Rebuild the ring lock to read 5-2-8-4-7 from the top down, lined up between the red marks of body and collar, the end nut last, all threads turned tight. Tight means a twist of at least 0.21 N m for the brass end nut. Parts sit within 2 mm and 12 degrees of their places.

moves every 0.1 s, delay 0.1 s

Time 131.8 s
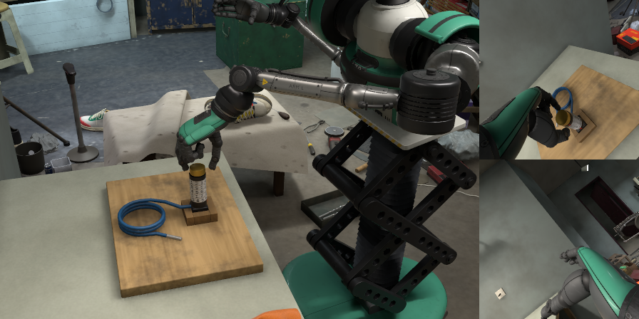C531 R496621661456501410416464541096t515488623i521606624m504606625r487607622l472604602e600672656 L479656508502600500599499513025t515480625i515425625m506456571r490459563l478460556e577601470

L499500500499446501500r500500502e466493524
L499500500498445501500m500500501r500500501l500500502
L499500500498445500500e462492535
L499500501499445500500l501500501
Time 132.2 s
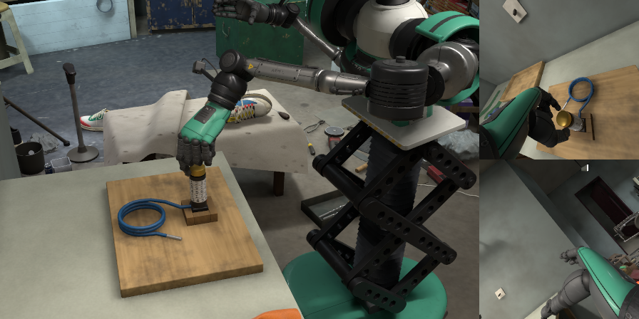C531 R496621661456501410416464541096t515488623i521606624m504606625r487607622l472604602e600672656 L478656507500600500564500577024t515480625i515426625m506457574r490459566l478461558e565599479

L499499500499446500500
L500501500499446499500e467501543
L500501500499446500500e471496545
L499498500498446500500
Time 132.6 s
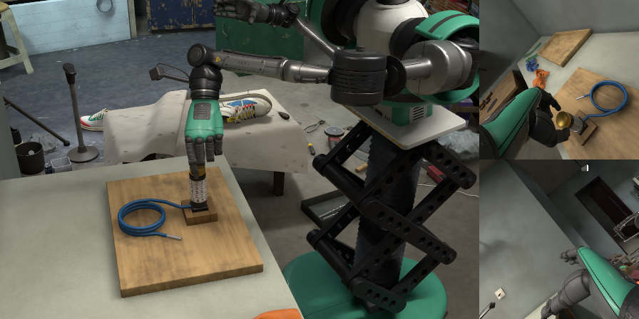C531 R496621661456501410416464541096t515488623i521606624m504606625r487607622l472604602e600671656 L478656507501600500494500600024t515480625i515426625m506457574r490460566l479461559e551599494

L501500500499447500500e476507547
L501501500500454500500e480502548
L499498499499473501500
L499497500
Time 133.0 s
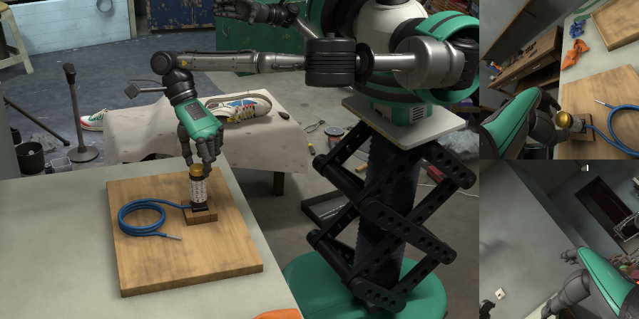C531 R496621661456501410416464541096t515488623i521606624m504606625r487607622l472604602e600672656 L478657507501600499429501571024t515480625i515426625m506457574r490460566l479461559e542600512

L501500500500499500500
hold
Lt500499500i500501500
Lt500495500i500505500
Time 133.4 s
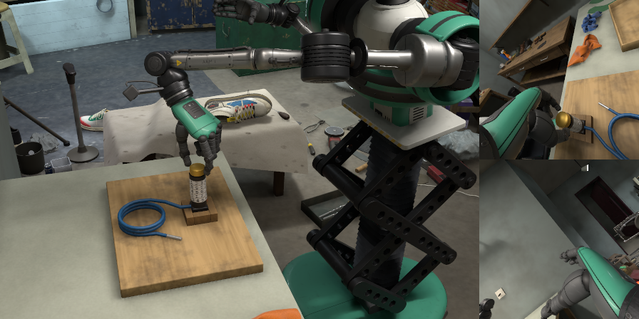C531 R496621661456501410416464541096t515488623i521606624m504606625r487607622l472604602e600672656 L478656507500600499424501564024t515480625i515426625m506457574r490460566l479461559e541600515

L501500500501501500500t500495500
L501500500502502500500t500495500i500505500
L501500500501502500500t499500500i500505500
L501499499500503500500t500492498i501507498
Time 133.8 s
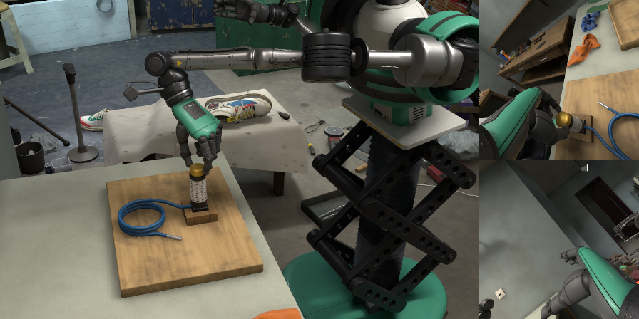C531 R496621661456501410416464541096t515488623i521606624m504606625r487607622l472604602e600672656 L478656508500600500424500566018t515476625i515430625m506457574r490460566l479461559e542600514

L501499499500505500500t502475492i503522492m500500497r500500497l500500498
L500499500500511500500t504461484i506534485
L500499500500519500500t504459482i506536483m500500497r500500497l501500497
L501499500500533500500i507536483m500500497r500500497
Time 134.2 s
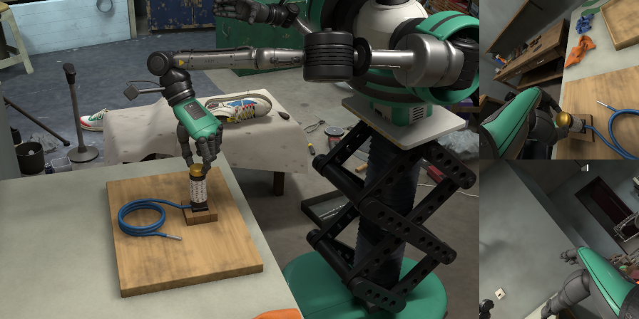C531 R495621661456501410416464541096t515488623i521606624m504606625r487607622l472604602e600672656 L478656507500600500430500571015t516474624i515433624m506456572r490460564l479461558e543598512

L501499500501547500500t504462484i507535484m500500497r500500497l501500498
L501499499501555501500t503465485i505533486m500500497r500500497l500500498
L501499500501558501500t502469488i505529489m500500497r500500497l500500498
L501499500500558501500t501473491i504524492m500500497l500500498
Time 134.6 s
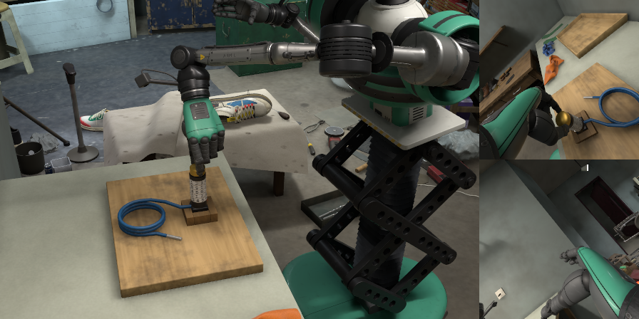C531 R495621661456501410416464541096t515488623i521606624m504606625r487607622l472604602e600672656 L478656507500600500481500598014t516474624i515433625m506456568r490460560l479460555e550591500

L501499500500558500500t501477493i502521493m500500497r500499497l500499498e536490461
L501499500500559500500t502479494i501520494m500500497l500499498
L501499500501559500500t501481495i501518495m500499498e540499464
L502498501501559500500t501482495r499499499l500499499
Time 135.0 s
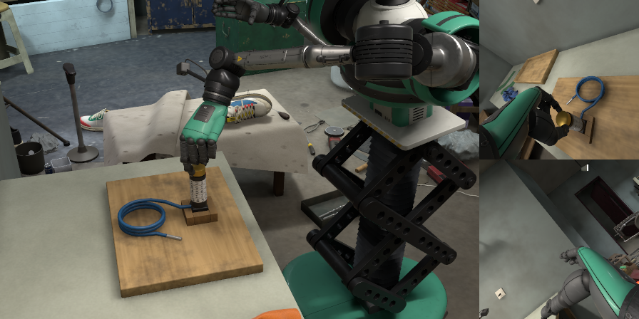C531 R495621661456501410416464541096t515488623i521606624m504606625r487607622l472604602e600672656 L478656508501600500559500581015t516474624i516432625m506456564r490459557l479460552e564587484

L502498501501558501500t500483495i502518495m500499499
L502499500502554501500t500485496i503517495r499498499e528514478
L501498500502549501500i503518495
L501498500501545501500t500484495i504520494
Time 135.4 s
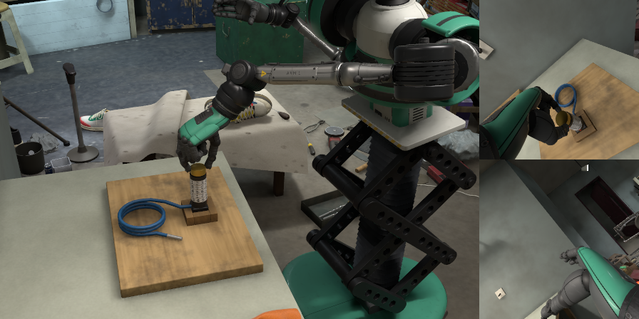C531 R496621661456501410416464541096t515488623i521606624m504606625r487607622l472604602e600672656 L479656508501600500599499514015t516473624i514431625m506455563r490458556l478459551e577590473

L501499500501544501500t500482495i504522493
L500500499501543500500e497536495
L501503498501545499500t501486496e486545501
L501503498501551499500t501485495i502517494
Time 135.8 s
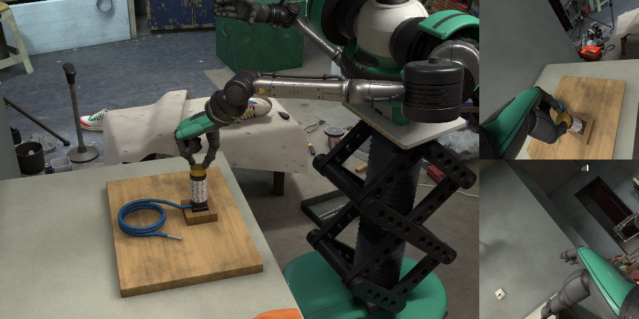C531 R496621661456501410416464541096t515488623i521606624m504606625r487607622l472604602e600671656 L479655508500600499589500454007t516467623i516436624m506455563r490457556l478459551e579599470

L501503498501556499500t501487496i501516495
L501502499501559499500t500490497i501513497
L501502499502551500500t499493498i501510498
L500502500502530499500t499497499i501506498
